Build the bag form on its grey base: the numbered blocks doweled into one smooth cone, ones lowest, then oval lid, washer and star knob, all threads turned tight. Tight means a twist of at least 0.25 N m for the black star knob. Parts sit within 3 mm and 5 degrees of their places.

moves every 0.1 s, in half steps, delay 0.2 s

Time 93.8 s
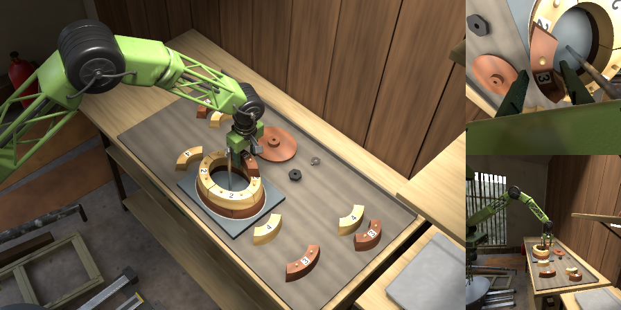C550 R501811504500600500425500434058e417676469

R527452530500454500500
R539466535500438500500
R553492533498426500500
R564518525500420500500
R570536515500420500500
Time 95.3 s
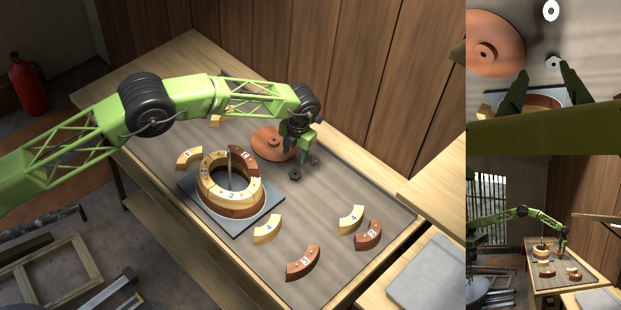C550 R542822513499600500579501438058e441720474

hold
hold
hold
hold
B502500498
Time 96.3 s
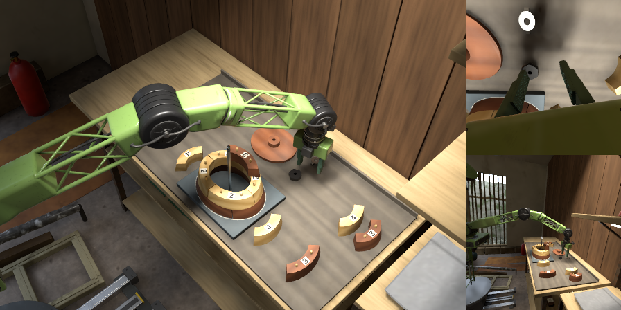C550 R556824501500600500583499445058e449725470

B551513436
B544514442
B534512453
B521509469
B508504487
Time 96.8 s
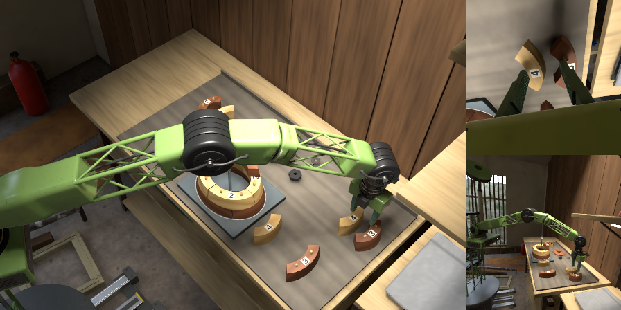C550 R589825455500600500569500427058e478725448

hold
hold
hold
hold
hold
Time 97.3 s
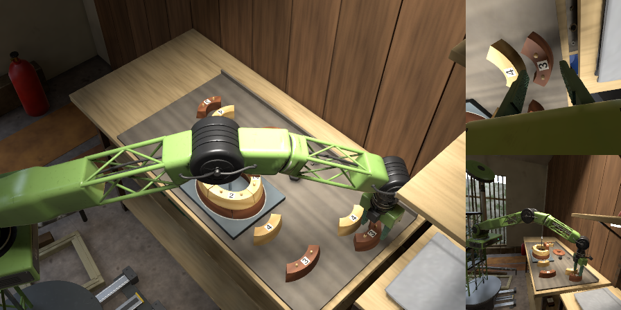C550 R593825446500600500566500425058e483725442

R500516500
R501532497
R501546497
R501546497
R500538500
R500528500
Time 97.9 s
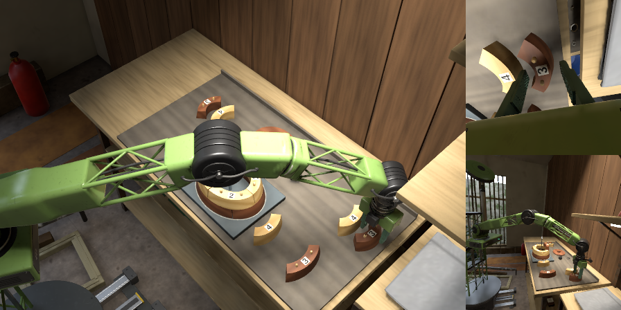C550 R593831446500600500566500425058e484728442

hold
R500502500
hold
hold
R500500500500500500462
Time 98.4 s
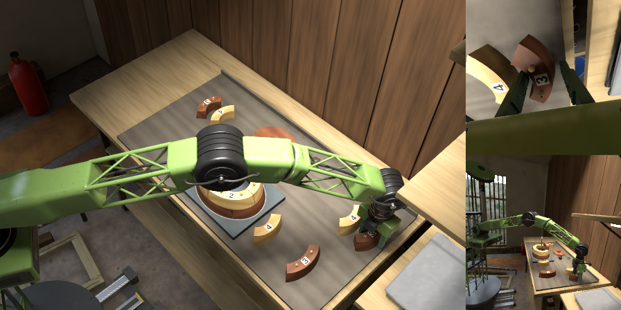C550 R593837446500600500566500425058e485732442

hold
hold
hold
hold
hold
R500498500
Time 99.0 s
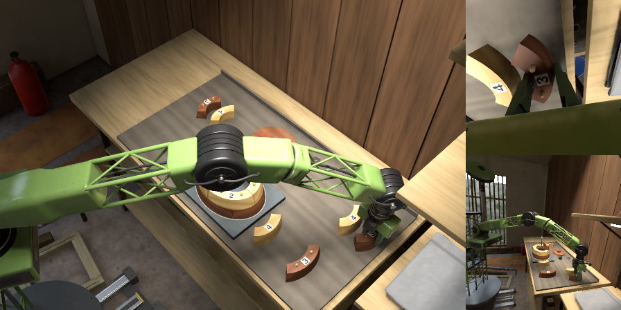C550 R593837446500600500566500425037e485732442

R500492500
R496478501
R492458502
R477440507
R454430514
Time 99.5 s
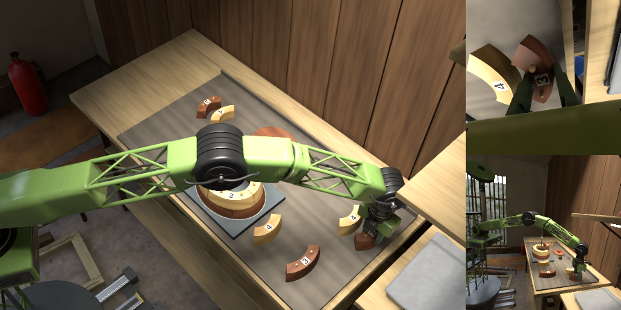C550 R593835446500600500566500425036e485730442

R427430521
R407444525
R393460527
R379464528
R366466528
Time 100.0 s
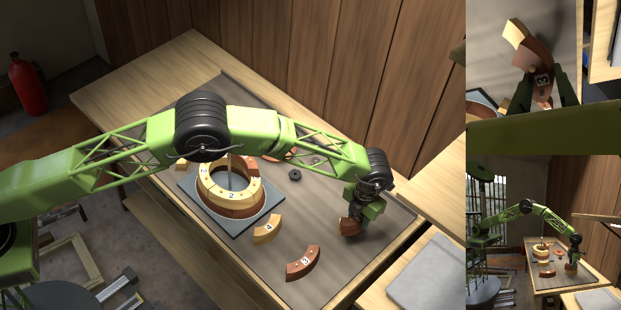C550 R578819450501600500566499425036e474704444

R362466527
R362468529
R363468533
R368468540
R374470552
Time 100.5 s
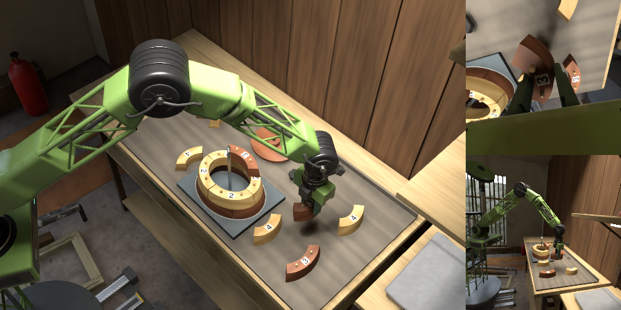C550 R543810457501600500566499425036e454672449

R385476559
R402490562
R423504556
R450518541
R472522525
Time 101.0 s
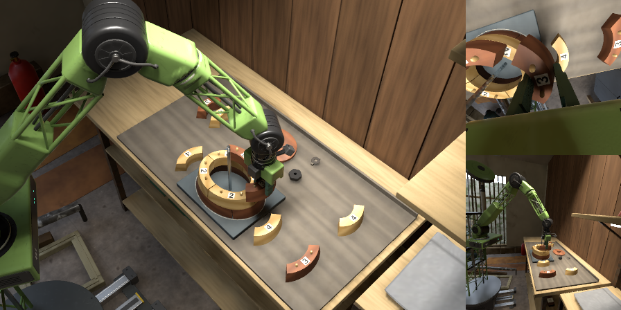C550 R511803471501600500566499425036e435653457

R491520511
R499512503
R500504500
hold
hold
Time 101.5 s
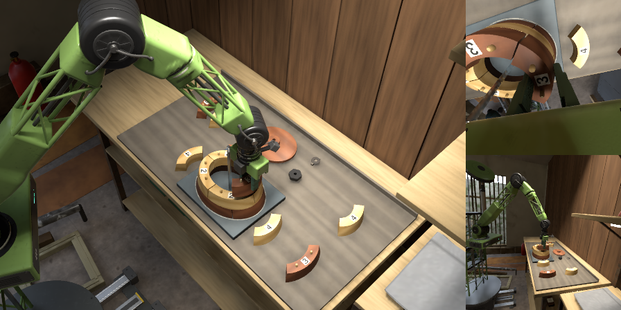C550 R503808477500600500566500425036e434653461

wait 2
R499500503
R495502506500498500500
R495506506
R497510503
R499512503
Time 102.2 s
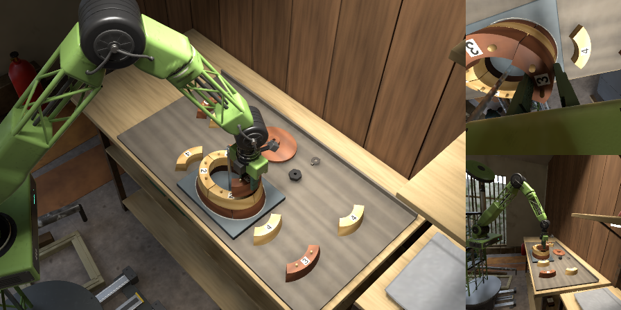C550 R503808477500600500567500425036e434653462

R499510503
R500510500
R500510500
R500510500
R498510501
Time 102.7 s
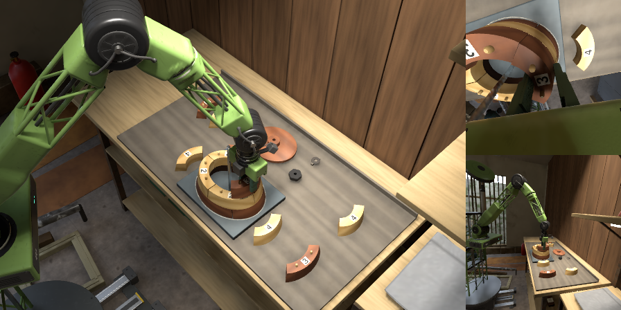C550 R503811478500600500567500425036e436654462

R500512500
R500512500
R500500500
hold
hold
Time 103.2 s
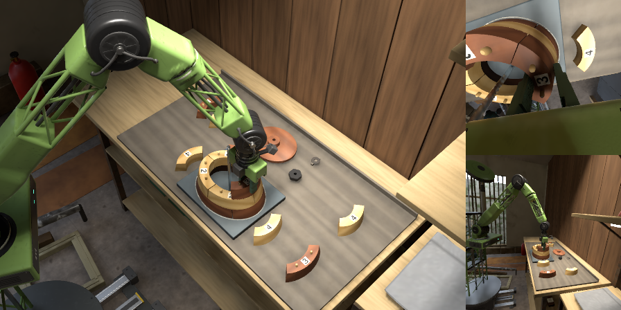C550 R503812478501600499567499425036e437655463

hold
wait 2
R500500500500500500522
R498500501
hold
hold
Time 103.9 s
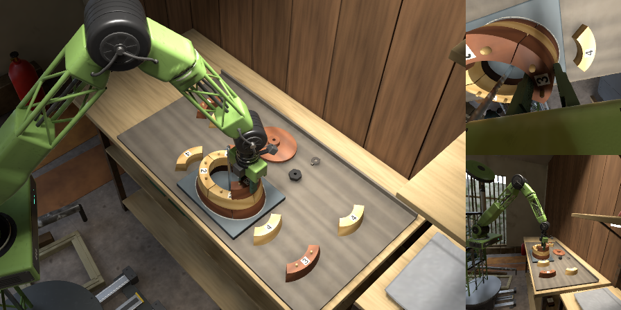C550 R503812478500600500567500425039e436655463

hold
R500496500
R502490499
R503476497
R506460492
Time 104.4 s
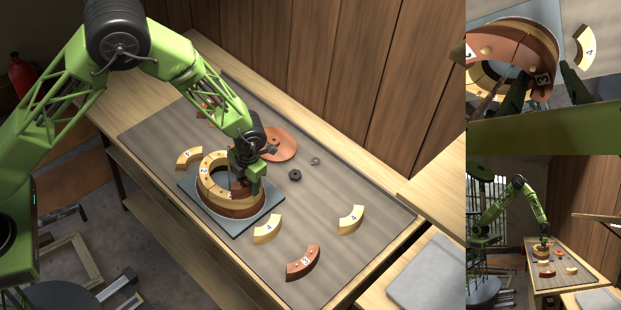C550 R502812478500600500567500425058e436655463

R516446476
R529444459
R545464437
R558486423
R565516413
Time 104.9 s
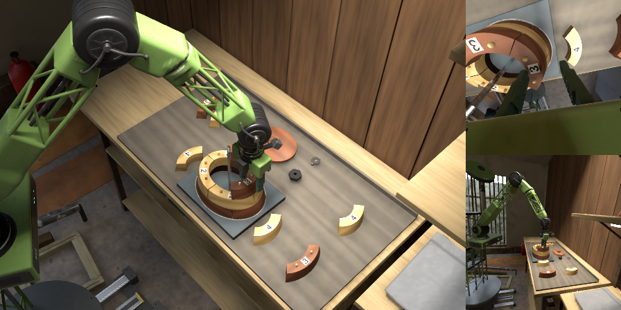C550 R506801473500600500567500425058e432650458

R565536408
R567546406
R569548405
R567548407500502500500
R566550410
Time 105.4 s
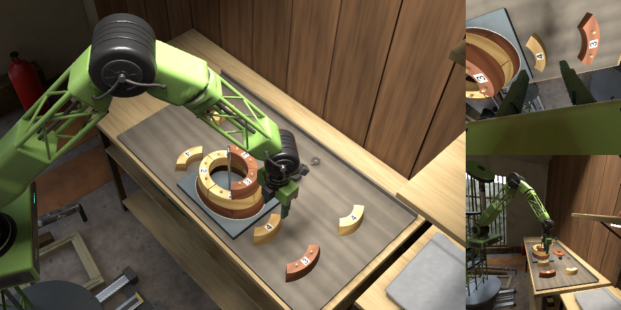C550 R523805450500600500567500425058e443659444

R557552421
R547554437
R531550459
R517540476
R507526489
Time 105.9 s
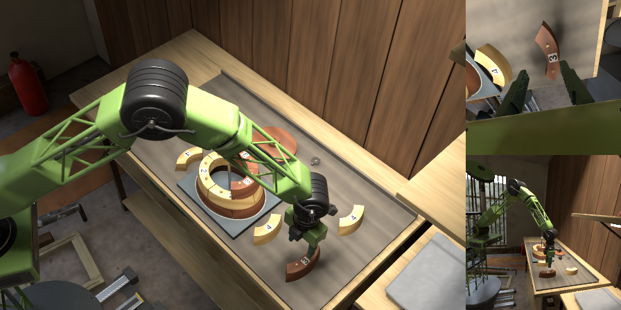C550 R539819428499600500566501425058e457675431

R503512497
hold
R499502503
hold
hold
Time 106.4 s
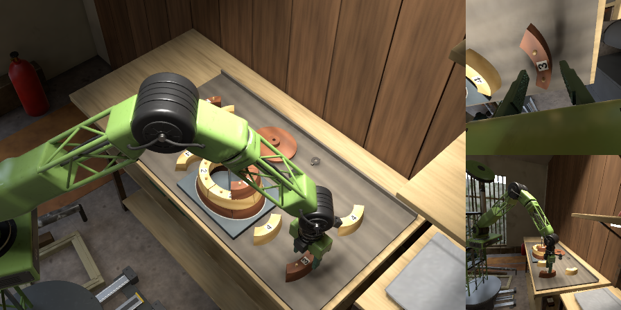C550 R542825425500600500566500425058e461680429

R500514500
R500530500
R500544500
R500544500
R500536500
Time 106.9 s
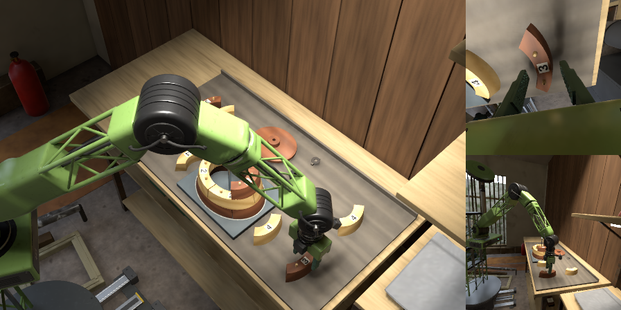C550 R542829425500600500566500425058e462682429

R500526500
hold
R500502500
hold
hold
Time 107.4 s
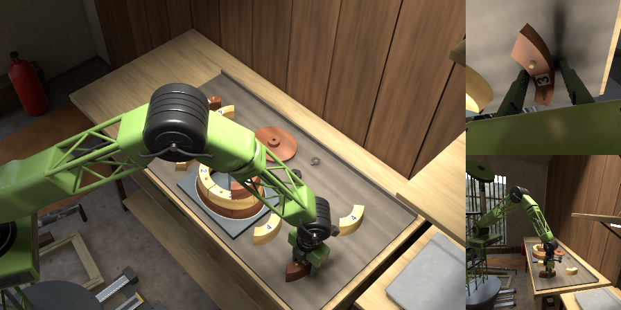C550 R542837425500600500566500425058e465687429

R500500500499500498462
hold
hold
hold
hold
hold
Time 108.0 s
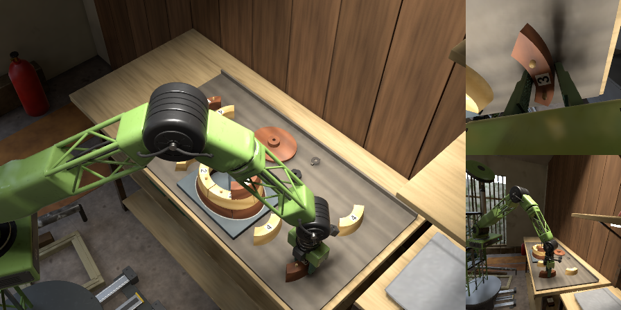C550 R542837425501600500566499425035e465687429

hold
hold
R500496500
R500490500
R498474501500502500500
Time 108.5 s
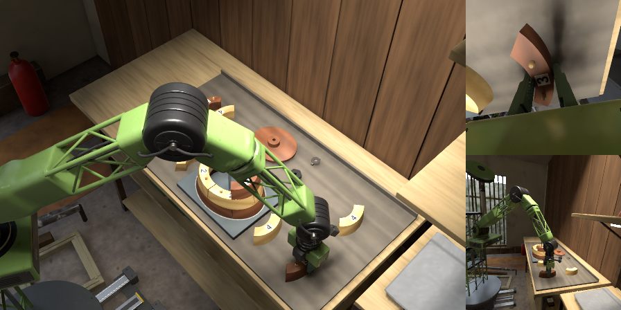C550 R542837425501600500566499425033e465687429

R492452502501506502500
R476430512501514502500
R455418523500524500500
R430418537500538500500
R410426547500552500500
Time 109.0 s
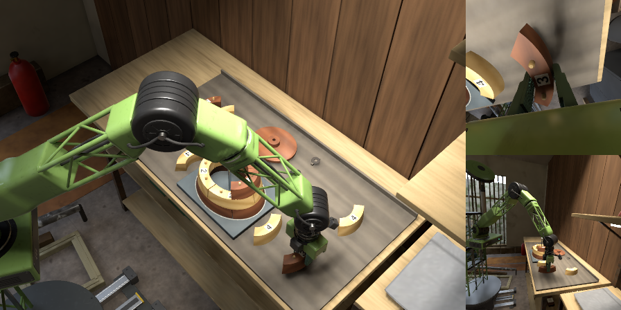C550 R538825427500600500560500420033e460680429

R399432559501560502500
R393434567501562502500
R395436573501564502500
R399438578501564502500
R405442584501564502500
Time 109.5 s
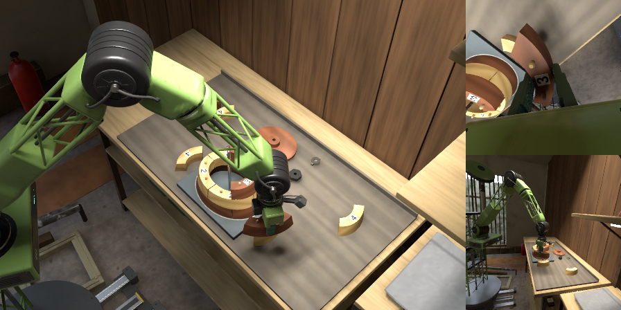C550 R513806441501600500513500401033e440656438

R411446589500564500500
R416458594500564500500
R421476596503564501500
R430502591503560501500
R442534581501550502500
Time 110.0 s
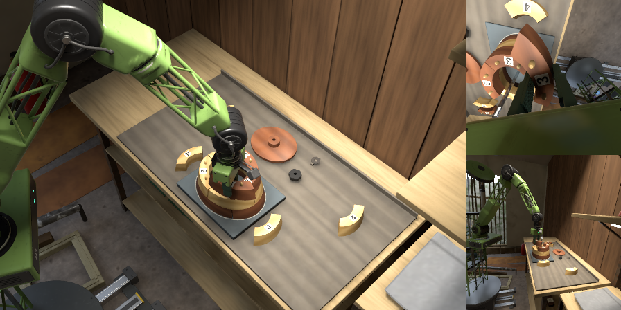C550 R488792464501600499454500411033e419639451

R455558564501538502500
R473568542500524500500
R486560521502512499500
R496538508502506499500
R500518500
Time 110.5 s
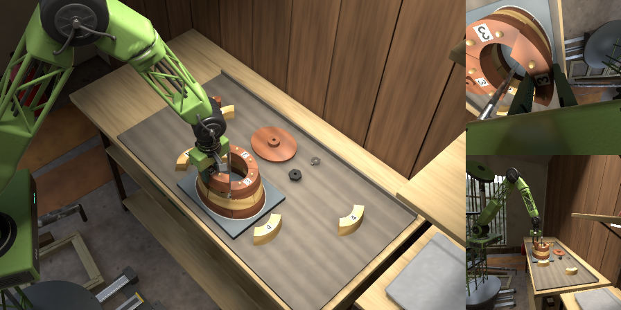C550 R475805481500600500425500434033e420642465

hold
R500500500
R500500500
hold
R500500500
R503500503
R506504505
R506506505500498500500
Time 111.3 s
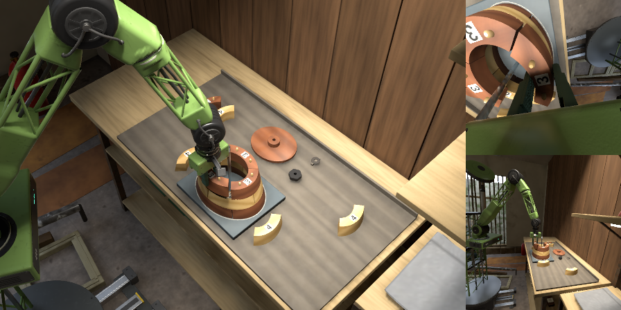C550 R475808481500600500425500434033e422643465

R503508503
R501510502
R501512502
R502512499
R500512500
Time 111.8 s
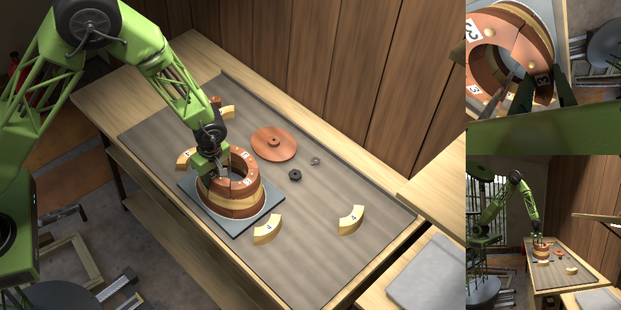C550 R476810482500600500425500434033e423645466

R500510500
R500510500
R500512500
R500500500
hold
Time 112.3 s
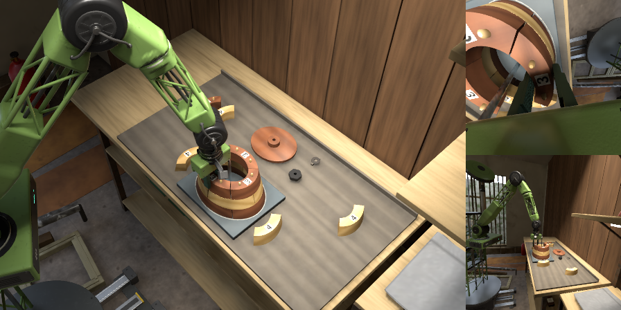C550 R476812482500600500425500434033e425646467

hold
hold
hold
hold
R500500500500500500525
hold
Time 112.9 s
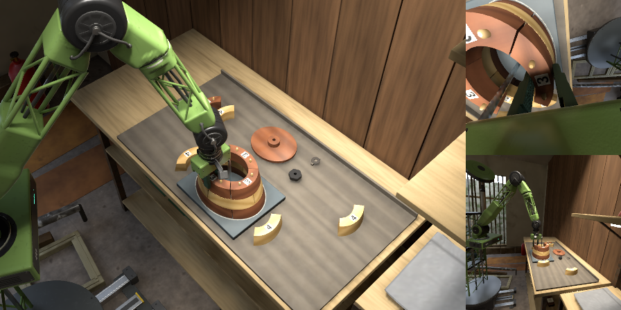C550 R476812482500600500425500434033e425646467

hold
hold
hold
R500496500
R500492500
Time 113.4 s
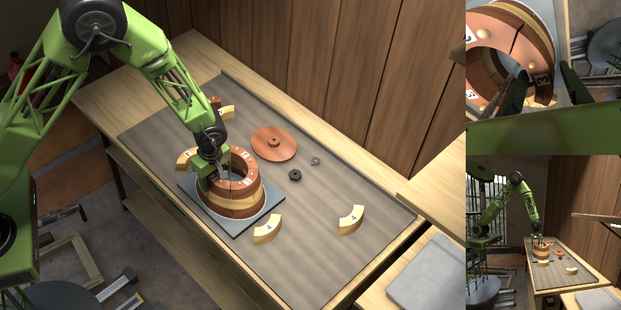C550 R476812482500600500425500434058e425646467

R497478503500498500500
R494460508500496500500
R485446526500488500500
R478440549500478500500
R480450576500466500500
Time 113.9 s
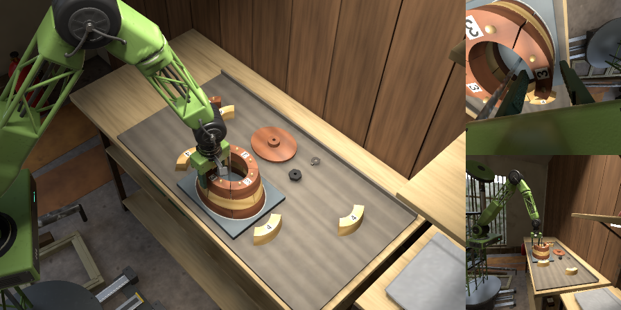C550 R476807483500600500426500433058e421643466

R488468600500456500500
R507488615498450501500
R528500621500448500500
R545510618501446502500
R559518614501446502500
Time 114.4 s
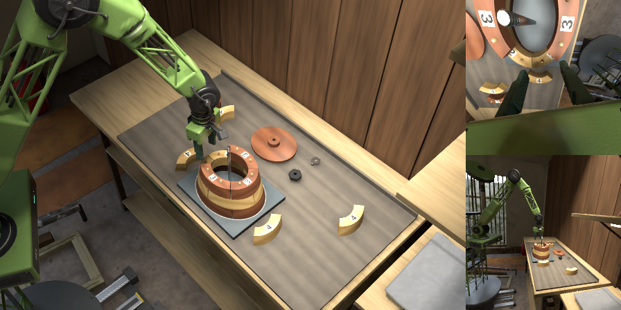C550 R472797505501600500453500412058e411639477

R569532606500448500500
R573546599502452499500
R575556592502452499500
R576564587502452499500
R575568585502454499500
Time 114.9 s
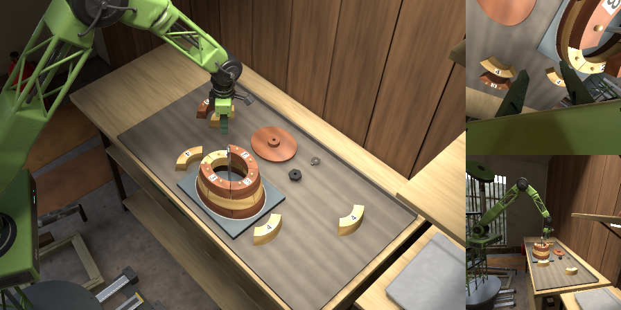C550 R488803535499600499500499400058e422654496

R574570582501456497500
R566560569501462497500
R553548557502470499500
R537532539502480499500
R521520521501488497500
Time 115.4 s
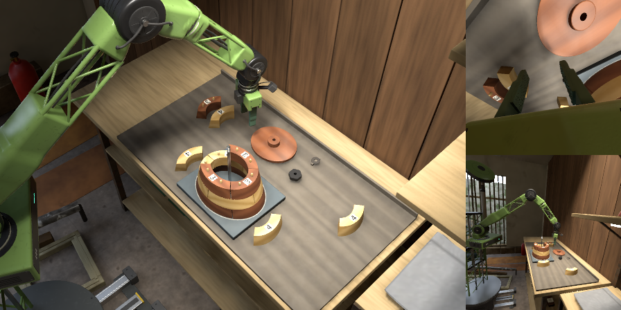C550 R507820557500600499541500409058e436677512

R508506506
hold
R502502499500500500500
hold
hold
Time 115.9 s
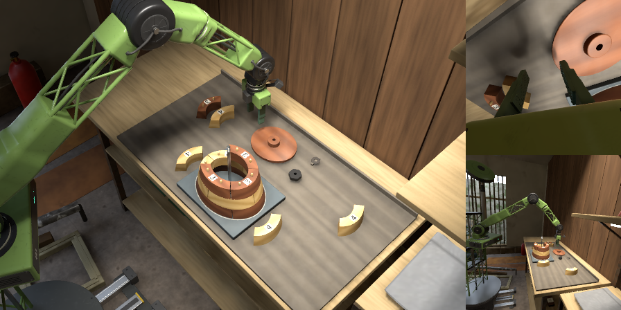C550 R512825563500600500550500413058e440684515

B496498506
B488494521
B477489539
B469486552
B467486554
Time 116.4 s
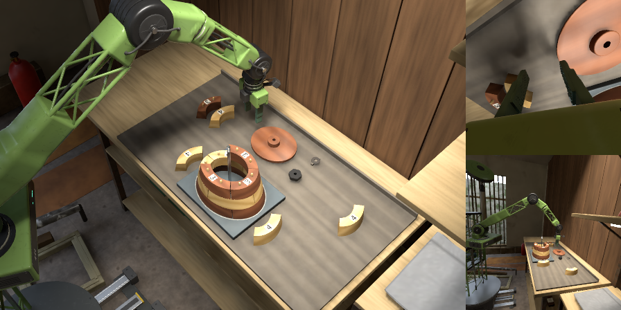C550 R507825567500600500552500415058e436685517

B471489546
B481494531
hold
hold
hold
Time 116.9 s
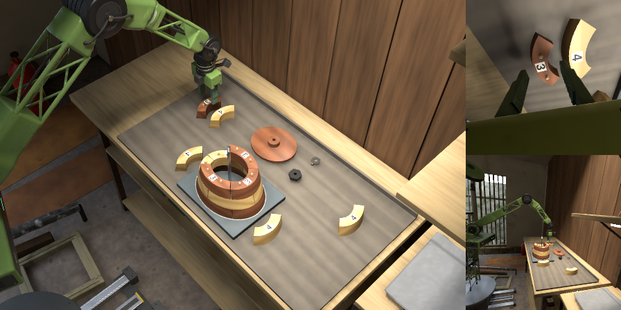C550 R468824589500600500566500425058e407685528

hold
hold
hold
R500516500
R500532498
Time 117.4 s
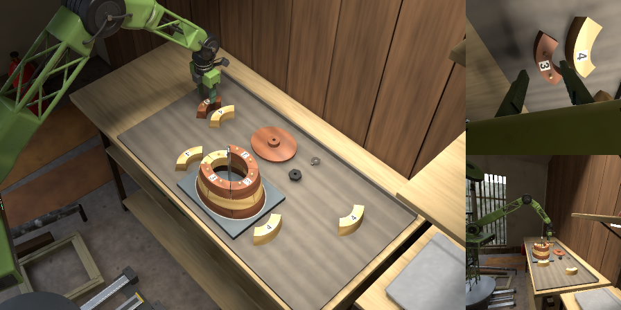C550 R469825589500600500566500425058e407685528

R500546498
R500546500
R500536500
R500526500
R500512500
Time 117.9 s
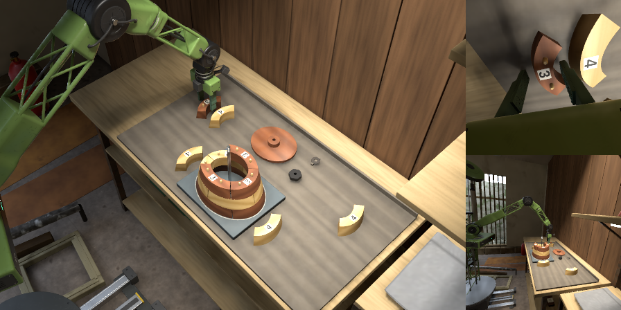C550 R468834589500600500566500425058e409690530

R500504500
hold
hold
R500500500500500500462
hold
hold
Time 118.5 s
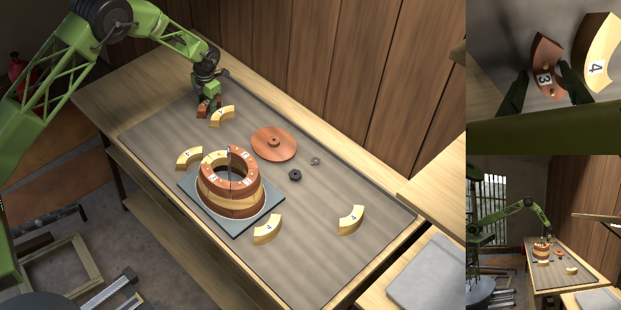C550 R469837589500600500566500425058e410692531

hold
hold
hold
hold
R500494500
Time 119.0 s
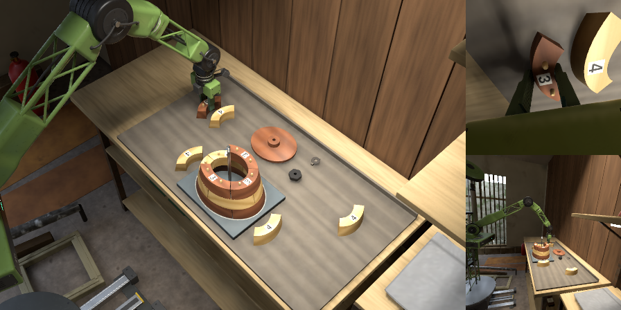C550 R469837589500600500566500425036e410692531

R500486500
R497468494
R496450484
R492434463
R489428439
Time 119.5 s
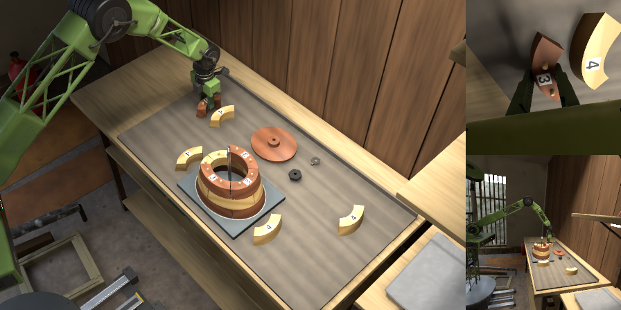C550 R468834588500600500566500425036e409689530

R484432409
R481442385
R486452371
R491458366
R503460365
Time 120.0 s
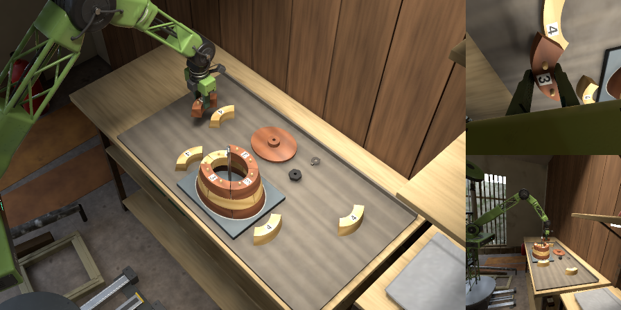C550 R465816569501600501566500425036e405670515

R513460364
R523462365
R530468370
R532484384
R530500404
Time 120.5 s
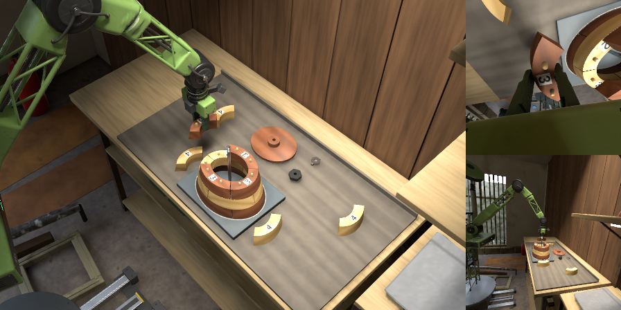C550 R467805533500600501566500425036e404654491

R523516435
R514522460
R506520483
R504512496
R500504500
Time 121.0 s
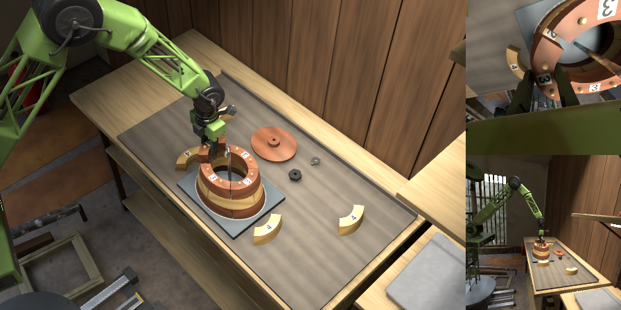C550 R474806510500600500566500425036e409652478

hold
R500500500
hold
hold
hold
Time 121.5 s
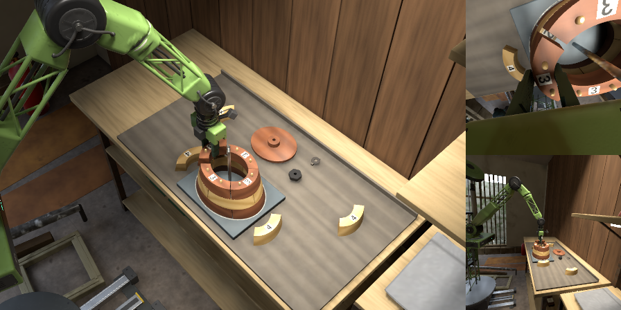C550 R474808510500600500566500425036e411653478

hold
R502500496
R503504494
R506508495500502500500
R504510498
R502510498
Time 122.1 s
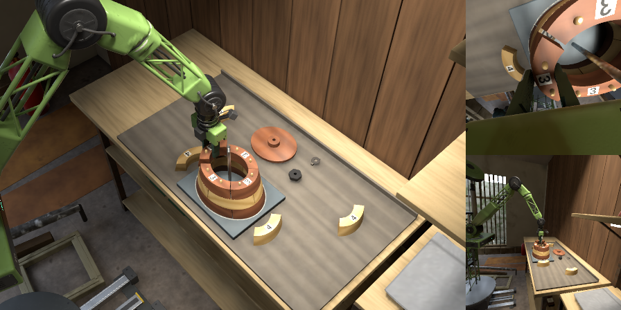C550 R475808509500600500566500425036e411653478

R500510498
R500512500
R500512500
R500510500
R500510500
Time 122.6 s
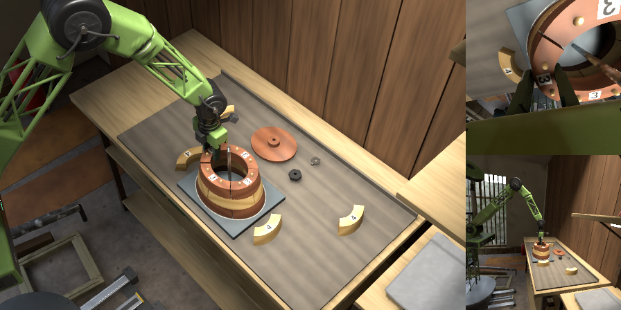C550 R475811509500600500565500424036e413655478

R500512500
hold
R500500500
hold
R500500500
